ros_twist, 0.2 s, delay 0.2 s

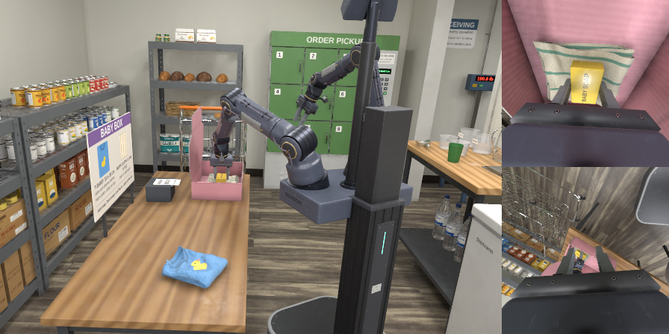R 463 -66 331, 32 25 -91, -94 -3 -34, 40. L 622 272 33, 19 -10 -98, 46 89 0, 51. Base. Camera -1068 996 666, 84 -45 -30, -46 -89 4

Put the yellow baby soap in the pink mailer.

right_twist: {linear: {x: 0.000, y: 0.000, z: 0.000}, angular: {x: 0.00, y: 0.00, z: 0.00}}
right_gripper: {position: 0.040}
left_twist: {linear: {x: 0.000, y: 0.000, z: 0.000}, angular: {x: 0.00, y: 0.00, z: 0.00}}
left_gripper: {position: 0.072}
cmd_vel: {linear: {x: 0.000, y: 0.000}, angular: {z: 0.00}}
